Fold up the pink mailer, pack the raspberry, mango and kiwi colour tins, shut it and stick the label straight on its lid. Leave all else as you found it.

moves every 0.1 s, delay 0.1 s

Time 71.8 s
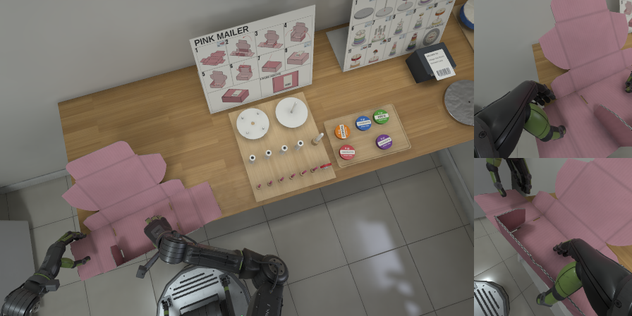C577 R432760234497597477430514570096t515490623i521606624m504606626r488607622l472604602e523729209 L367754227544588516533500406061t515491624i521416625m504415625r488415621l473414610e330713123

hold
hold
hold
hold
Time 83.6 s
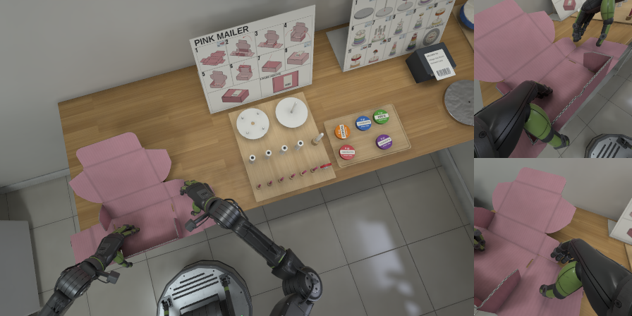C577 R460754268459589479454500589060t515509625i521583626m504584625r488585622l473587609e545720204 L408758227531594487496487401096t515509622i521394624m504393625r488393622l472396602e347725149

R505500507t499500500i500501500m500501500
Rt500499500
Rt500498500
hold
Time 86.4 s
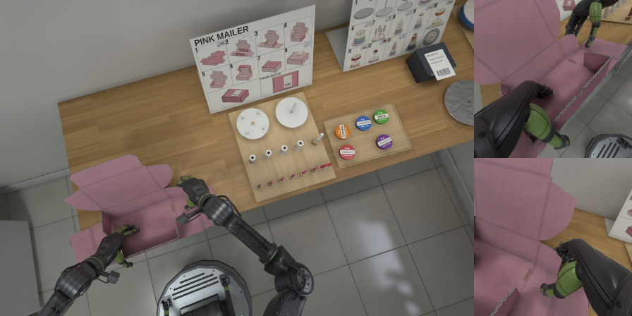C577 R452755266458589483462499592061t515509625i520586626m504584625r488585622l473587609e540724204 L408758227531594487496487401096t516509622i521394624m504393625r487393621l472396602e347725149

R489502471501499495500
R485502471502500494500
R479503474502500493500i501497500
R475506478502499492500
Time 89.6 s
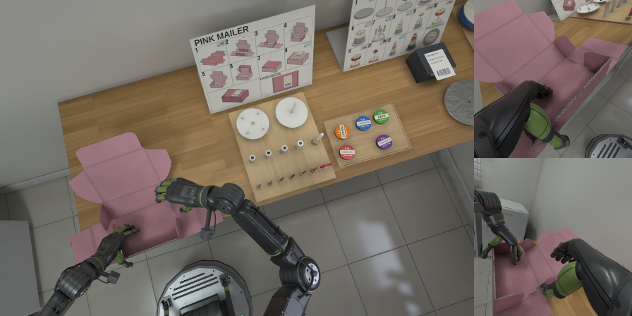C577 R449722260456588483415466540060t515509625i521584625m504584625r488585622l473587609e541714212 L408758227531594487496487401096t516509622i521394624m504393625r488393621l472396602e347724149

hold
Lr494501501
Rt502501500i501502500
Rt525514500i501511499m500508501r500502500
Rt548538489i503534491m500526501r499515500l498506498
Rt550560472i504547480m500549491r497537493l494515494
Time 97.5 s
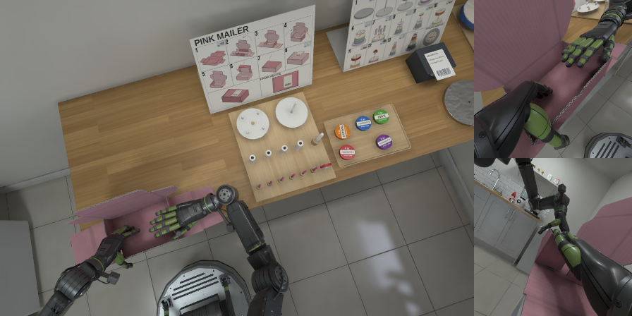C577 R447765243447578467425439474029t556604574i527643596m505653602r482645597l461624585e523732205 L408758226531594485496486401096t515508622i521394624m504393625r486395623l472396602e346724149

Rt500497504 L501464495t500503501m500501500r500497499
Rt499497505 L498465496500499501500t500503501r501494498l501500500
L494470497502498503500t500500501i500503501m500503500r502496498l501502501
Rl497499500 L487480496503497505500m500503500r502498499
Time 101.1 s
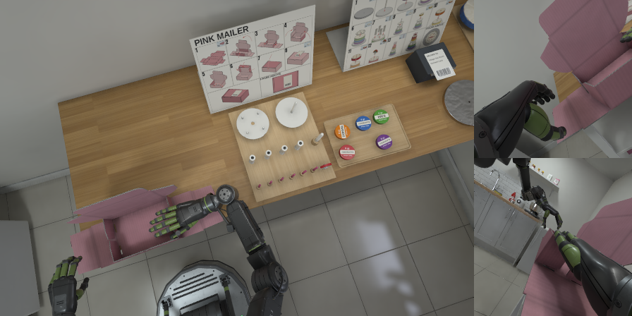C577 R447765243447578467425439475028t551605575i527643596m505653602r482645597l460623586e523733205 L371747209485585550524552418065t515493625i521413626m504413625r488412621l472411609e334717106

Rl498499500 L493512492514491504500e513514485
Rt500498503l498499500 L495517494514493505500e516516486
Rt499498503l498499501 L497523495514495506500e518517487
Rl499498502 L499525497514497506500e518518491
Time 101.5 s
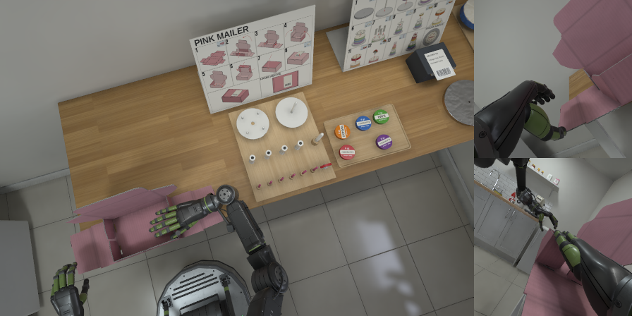C577 R447765243447578467425439475028t551605574i527643596m505653602r482645597l459623584e523732205 L368753206472572564528570434065t515493625i521413626m504413625r488412621l472411609e340724100

L500524500513499505500
L499516508509500504500
Rl499498502 L496506516504501502500
Rl499498503 L493500520
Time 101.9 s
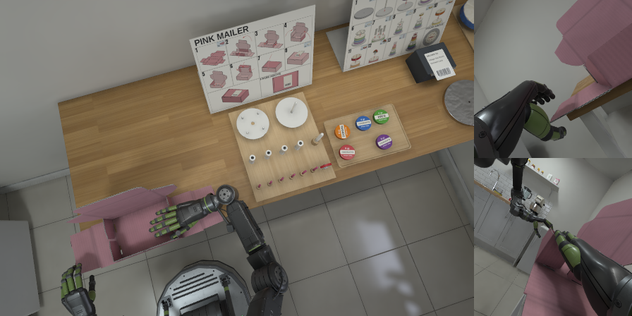C577 R447765243447578467425439475028t550605574i527643596m505653602r482645597l459622585e523732205 L367761207467558574524581447065t515493625i521413626m504413625r488412621l472411609e345729101

Rl500498503 L493498521500500500500
Rl499499502 L495489514
Rl499499501 L498478505499500500500t500499500i500501500m500502500r500502500l500501500
Rl498499501 L501470502498500500500t500496500m500501500r500506500l500505500
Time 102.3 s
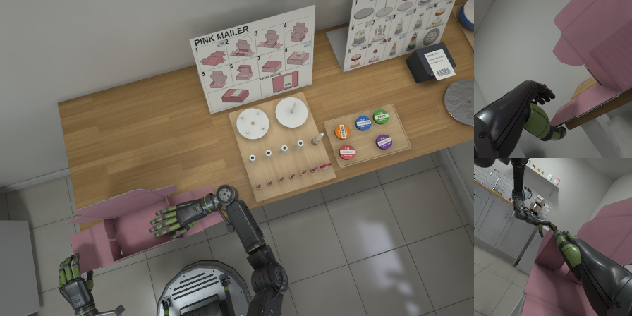C577 R447765243447578467425439474028t551605574i527643596m505653602r482645597l461623585e523732205 L365759214467558575524582447065t515494625i521413626m504413625r488412621l472411609e345730104

L505466503498500499500t500490500i500504500m500502500e491492504
L510465505498500499500t501483499i500507500m500504500e494496509
L515465506498500499500t501482498i500508499m500504499e499501512
L520467508t500506500i500498500m500501500r500497500l500497500
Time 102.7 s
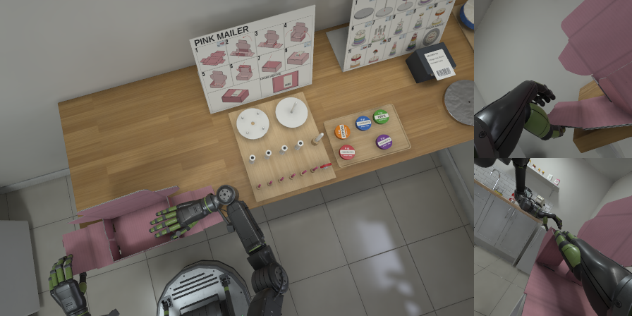C577 R447765243447578467426438474028t551605574i527643596m505653602r482645597l461623586e523732205 L368743215468561573525580445050t515483624i521419626m504416625r488418621l472416609e342727107

Rt499498504l497499500 L523470510t500513500m500498500
Rl497499500 L525475511499500500500t500515500
Rl497499500 L527480511498500500500t501508500m500499500
L528485512498500499500
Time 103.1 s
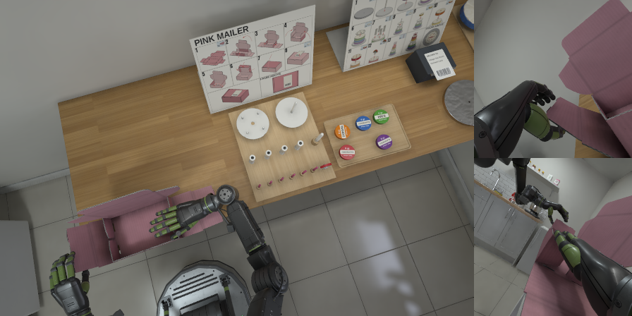C577 R447765243447578467426438474028t551605574i527643596m505653602r482645597l461623586e523732205 L377732218468562572525579444061t514492624i521416626m504416625r488415621l472413609e346732114

Rl497499499 L527487512498500499500e520515528
Rl497499499 L518492508t502498500
Rl497500498 L507497504t502497500
Rl496501497 Lt502496500
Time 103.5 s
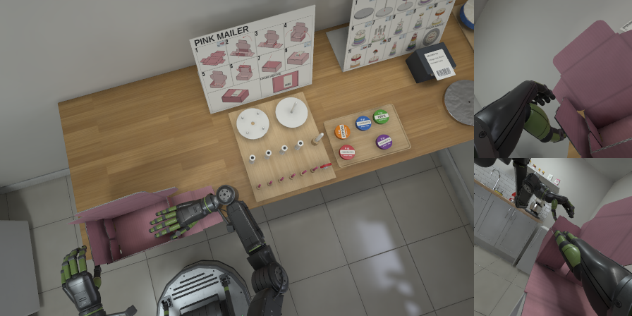C577 R447765243447578467426439474028t550605574i527643596m505653602r482645597l461622586e523733205 L388727222469564570526577442066t514497624i521416626m504416625r488415621l472413609e354739125

Rl496501496 Lt502496501
Rl497502495 Lt502496501
Rl497502495 Lt502496501
Rl497501495
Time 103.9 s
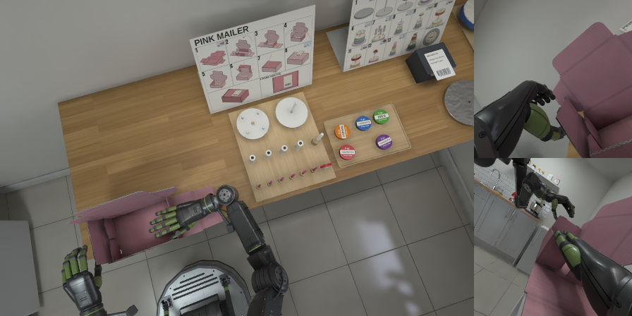C577 R447765243447578467425439474028t550605574i527643596m505653602r482645597l460624583e523733205 L388727222469564570526577442061t515492625i521416626m504416625r488415621l472413609e354739125

Rl497502495 L499501502t501498500
Rl498502495
Rl500500497
Rl501498501
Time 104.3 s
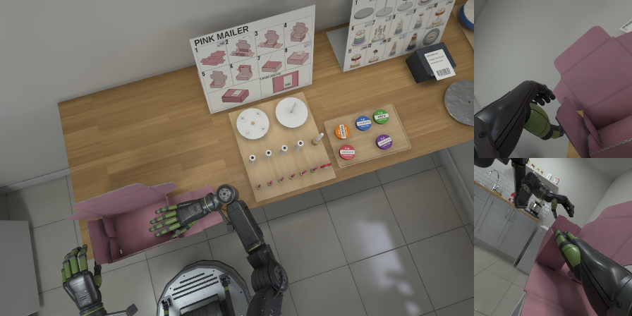C577 R447766244448578466425439475028t551606574i527643596m505653602r482645597l457628577e523732205 L387727223469564570526577441059t516490625i521416626m504416625r488415621l472413609e354739125

Rt499497505 Lt500500499
Rl501499503 L499501500r500501500l500502500
Rl501499503 L486507495496500498500t500496500i500502500m500502500
Rl501498504 L471514489492500496500t500491500i500505500m500504500r500503500l500503500
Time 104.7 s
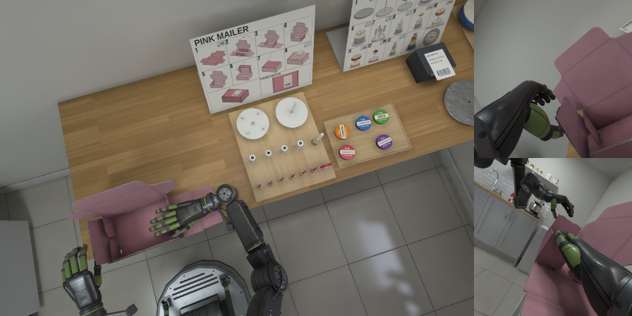C577 R447766244448578466425439476028t551605573i527643596m505653602r482645597l459626578e522732205 L387728222469565570527576441058t515489624i521416626m504416625r488415621l472414609e352738123

L467516486489500495500t501486499i500508499m500505500
Rt499497506l500498503 L471513487488500495500t501488498i500508499m500505499r500503500l500502500e473475484
Rl500498503 L478507489486500494500t500506500i500499500m500501500
Rl500498503 L484502491484500494500t499510501l500501500
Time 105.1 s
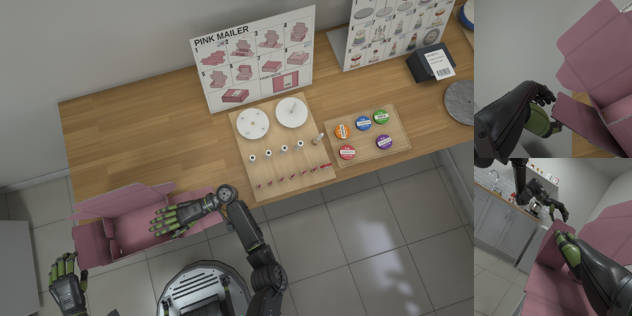C577 R447766244448578466425439476028t551605574i527643596m505653602r482645597l460624581e522732205 L375734217474576560531565431039t516477623i521424625m504421625r488418621l472417609e343730116

Rl500498503 L490501493485500495500
Rl500498503 L494500495488500496500t500502500i501500500r500501500l500501500
Rt497497505l499498503 L495499496490499496500i500501500
Rl499498503 L494499496490500496500i500501500r500502500l500502500
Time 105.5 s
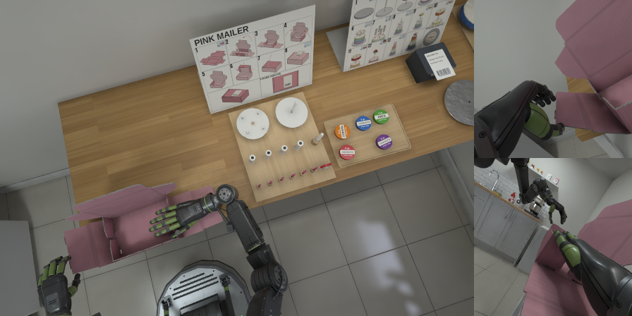C577 R447765244447578466425439475028t551605574i527643596m505653602r482645597l460623584e522732205 L370735212482589541536545418050t515486624i521421625m504420625r488420621l472418609e337722118

Rt499497505l499498503 L492500495489501496500t500495500i500502500m500501500
Rl499498503 L489501494488503496500t500498500m500503500r500502500l500502500
Rl499498503 L489502494488506496500t500495500i500503500m500502500
L489501495489509497500t500499500i500502500m500503500r500502500l500502500
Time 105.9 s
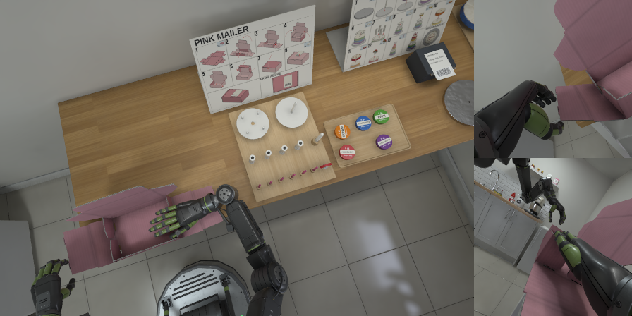C577 R447765244447578466425439475028t550605575i527643596m505653602r482645597l460623585e523732205 L367736209488595528537530412046t515483624i521422625m504422625r488421621l472420609e333718118

Rl499498502 L490501496491511498500t500496500i500502500m500501500
Rt500498504l498499501 L490501497492513498500t500500501m500502500r500502500l500502500
L490501497494515499500t500497500i500502500m500501500
Rl498499501 L490502498496517500500t500501500m500502500r500502500l500502500
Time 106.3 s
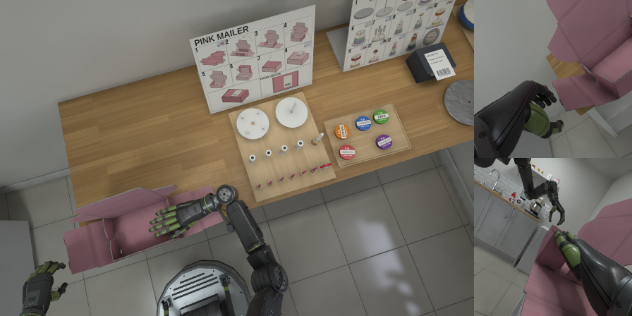C577 R447765243447578467425439475028t550605575i527643596m505653602r482645597l461623585e523732205 L362737206495599514519514403041t515480625i521425625m504424625r488424621l472422609e326705112

Rl498499501 L490502498496518500500t500500499
Rt501497503 L490501499496518500500t500499500i500501500m500502500r500502500l500502500
L491502499497518500500t500496500i500502500m499500500
L491502499498518500500t500498500m500502500r500502500l500502500
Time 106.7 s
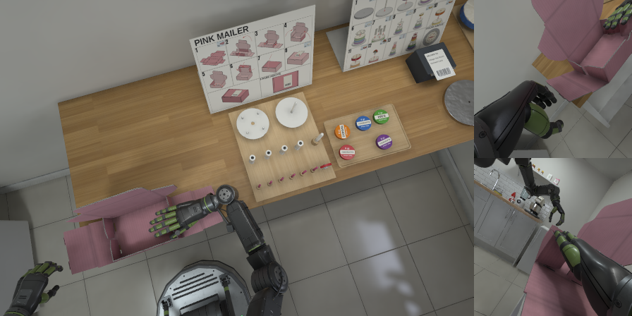C577 R447765243447578467425439475028t550605575i527643596m505653602r482645597l460624584e523732205 L358737205498600509495509401038t515480624i521426625m504426625r488425621l472424609e324698108

Rt500498503 L491503499499517499500t500496500i500503500
L492503500500516498500t500500501i500501500m500503500r500502500
Rt499499503 L493504500501515498500t500497500i500502500m500501500l500501500
Rt498499504 L493504500503514498500t499500500i500501500m500502500r500502500l500502500
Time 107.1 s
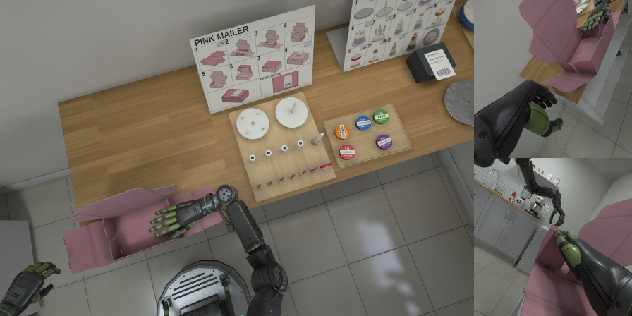C577 R446765243447578467425439475028t550605574i527643596m505653602r482645597l460624584e523732205 L354739204502600508467508406032t515476625i521429625m504429625r488428621l472426609e323693106

L494505501504514497500t500500499
Rt499498503 L494506502505513496500t500499500i500501500m500502500r500502500l500502500
Rt501497503 L495507502507512494500t501496499i500502499m500499500
L496508503508510493500t500499500i500502500m500502500r500502500l500502500
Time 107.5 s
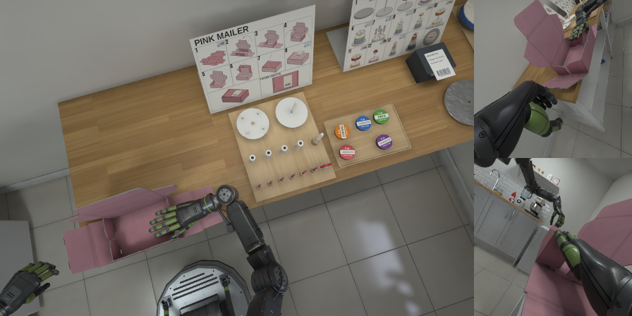C577 R447765243447578467425439474027t549606574i527643596m505653602r482645597l460624584e523732205 L351741204510599513449517416029t515475624i521431625m504430625r488430621l472428609e324694105

Rt502497504l498498502 L497509504509509493500t500497500i500502500m500501500
L497510504511508492500t500500501m500503501
Rt500498504l498497502 L497511504512507490500t500496500i500502500m500501500r500501500
Rl498497502 L498511505513507489500t500500501i500501500m500502500r500502500l501502500
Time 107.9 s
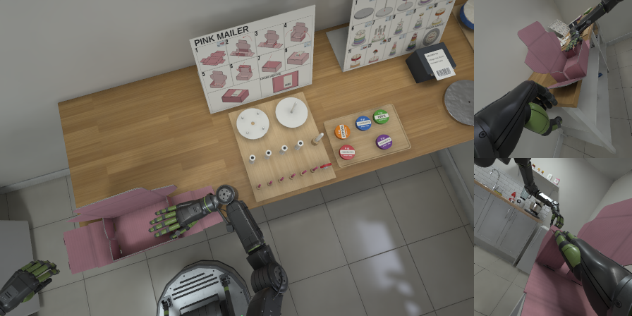C577 R446765243447578467425439475028t550605574i527643596m505653602r482645597l460624584e523732205 L350745206523594524442533425025t515473624i521433625m504432625r488432621l472430609e325699104

Rl499497503 L499512506513507489500t500501500
Rl499496503 L499512506513506489500t500501500i500499500m500500501l500502500
L499512506514506489500i500501500m500501500r500501500l500501500
Rl499497503 L500512506513506490500t500499500
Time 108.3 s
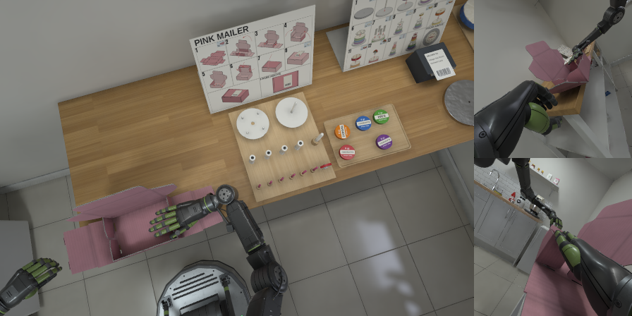C577 R446765243447578467425439475028t550606574i527643596m505653602r482645597l460620587e523732205 L350750209543580541444560443024t515472624i521433625m504433626r488434621l472432609e333717108

Rl499500501 L501508504508504493500
Rt500497504
hold
Rl500498502
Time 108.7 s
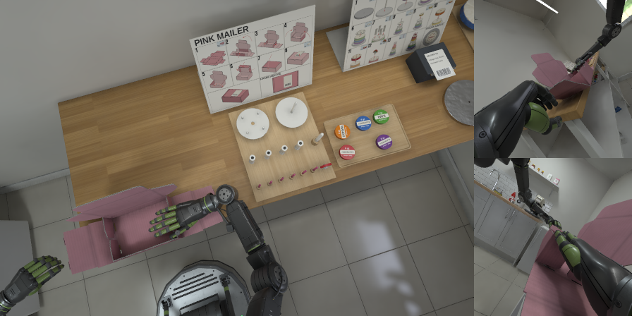C577 R446765244447578467425439475028t550606574i527643596m505653602r482645597l460621586e523732205 L350752210552571547447570452022t515472625i521435625m504434625r488434621l473432609e336722111

Rt500498504
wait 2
Rt500497504l498499501 L501499500
Rl498500501
hold
Rt500498505l498500501
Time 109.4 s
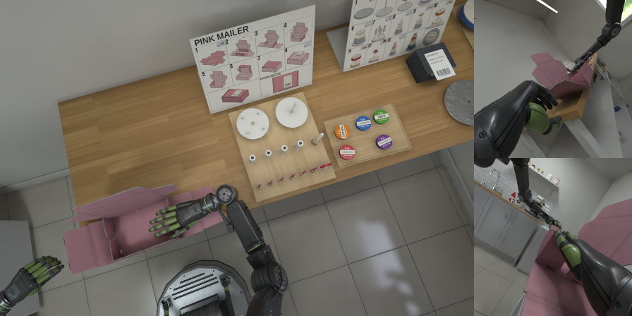C577 R446765243447578467425439475028t549605574i527643596m505653602r482645597l461622586e523732205 L350752210552572547447570452022t515472625i521435625m504434625r488434621l473432609e336721111

Rl498500500
Rl498499501
Rt498498503
Rl499496504
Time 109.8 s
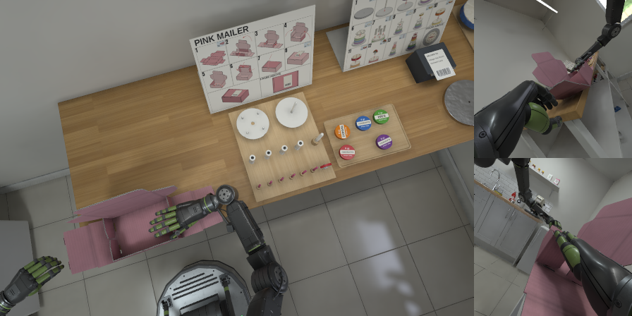C577 R447765243447578467425439474028t551605575i527643596m505653602r482645597l460624585e523732205 L350752210552572547447570452022t515472625i521435625m504434625r488434621l473432609e336721111

Rt499497504 L507494506502500498500e500501502
Rt502497504l498499500 L520485514506501493500e504507506
L528486517507501491500
Rl496501497 L527499515506501493500
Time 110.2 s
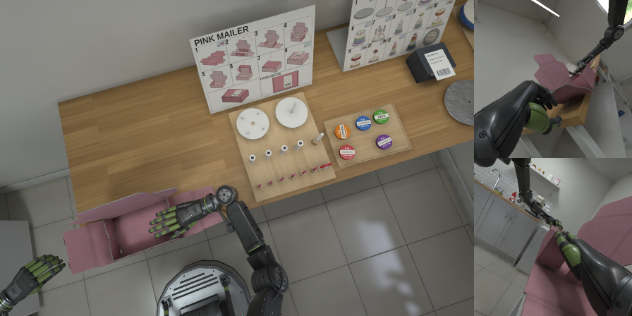C577 R446765243447578468425439474028t549605575i527643596m505653602r482645597l462621588e523733205 L354749212555567549450574455022t515472625i521435625m504434625r488434621l473432609e337723112

Rt502497503l496501497 L524501513505502495500t500503500i500497500m500498500r500497500l500498500
L523490512504503496500
Rl496500498 L522481512503505496500t500505500i500495500m500496500r500496500l500495500
Rt501498503l496500498 L520482512502505496500t500503500i500497500m500496500
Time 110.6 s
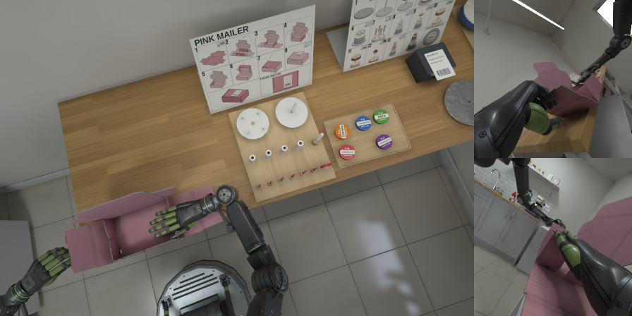C577 R446765243447578467425439474028t550605575i527643596m505653602r482645597l461623586e523733205 L365746218562558553456582463026t515474625i521433625m504433625r488432621l473431609e342729116

Rl497500497 L518487511502505497500t500505500i500495500m500493500r500495500l500495500
Rt500499503 L517490510502505498500i500497500m500494500e502501514
Rt499499503 L516493510502505498500t500505500i500495500m500492500r500495500l500495500e503500515
Rt499498504l499501497 L516496509501505498500m500494500e505502516
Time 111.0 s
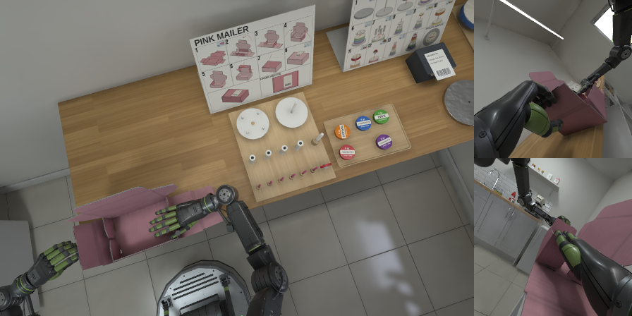C577 R446766244447578467425439475027t551606573i527643596m505653602r482645597l459623583e523732205 L374740223570553549457585470038t515479625i521427625m504426625r488426621l472425609e343730124

Rt501497505l499499501 L516498510501505498500t500505500i500495500m500492500r500495500l500495500e506503517
Rt501496505 L517499510501506499500i500495500m500498500
Rt501496505l500498503 L518500511500506499500t500505500i500493500m500498500r500495500l500495500
Rt501496505l500498503 L520503512500506500500t500504500i500493500
